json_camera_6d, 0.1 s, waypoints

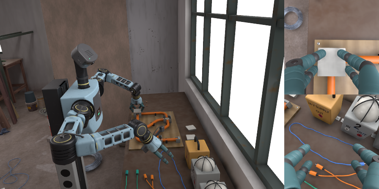R 98 285 1108, 54 64 55, 51 27 -82, 80, tips 19 -48 131, 19 48 131, -19 48 131, -19 -48 131. L -39 116 1848, 5 72 69, 100 -6 -2, 20, tips 19 18 131, 19 -18 131, -19 -35 131, -19 35 132. Base. Camera 832, -6 -93 -35
{"right": {"position": [0.098, 0.285, 1.108], "rotation": [0.671, -0.720, 0.177, 0.508, 0.273, -0.817], "gripper": 0.080, "thumb": [0.019, -0.048, 0.131], "index": [0.019, 0.048, 0.131], "middle": [-0.019, 0.048, 0.131], "ring": [-0.019, -0.048, 0.131]}, "left": {"position": [-0.039, 0.116, 1.848], "rotation": [-0.027, -0.689, 0.724, 0.998, -0.056, -0.016], "gripper": 0.020, "thumb": [0.019, 0.018, 0.131], "index": [0.019, -0.018, 0.131], "middle": [-0.019, -0.035, 0.131], "ring": [-0.019, 0.035, 0.132]}, "base": [0.000, 0.000, 0.000]}

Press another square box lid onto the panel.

{"right": {"position": [0.099, 0.285, 1.108], "rotation": [0.667, -0.721, 0.186, 0.519, 0.271, -0.811], "gripper": 0.080, "thumb": [0.019, -0.048, 0.131], "index": [0.019, 0.048, 0.131], "middle": [-0.019, 0.049, 0.131], "ring": [-0.019, -0.048, 0.131]}, "left": {"position": [-0.038, 0.132, 1.854], "rotation": [-0.032, -0.642, 0.766, 0.998, -0.066, -0.013], "gripper": 0.020, "thumb": [0.019, 0.018, 0.131], "index": [0.019, -0.018, 0.131], "middle": [-0.019, -0.020, 0.129], "ring": [-0.019, 0.020, 0.130]}, "base": [0.000, 0.000, 0.000]}
